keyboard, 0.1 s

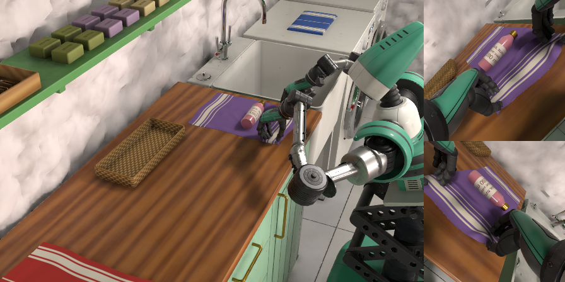R 306 1053 1843, -5 100 -3, -98 -4 22, 20, tips 15 25 125, 21 61 125, 4 59 126, -12 59 122, -28 67 110. L 216 1054 1666, 0 100 5, 75 3 -66, 20, tips 15 -23 125, 21 -58 126, 4 -59 125, -13 -59 122, -28 -63 109. Base. Camera 1070, 0 54 84, 100 0 0

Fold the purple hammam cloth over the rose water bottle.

R> a1 x10 thumb 0 2 0 index 0 -2 0 middle 0 -2 0 ring 0 -2 0 little 0 -2 0 L> a1 w1 x11 thumb 0 -1 0 index 0 3 0 middle 0 2 0 ring 0 2 0 little 1 2 0
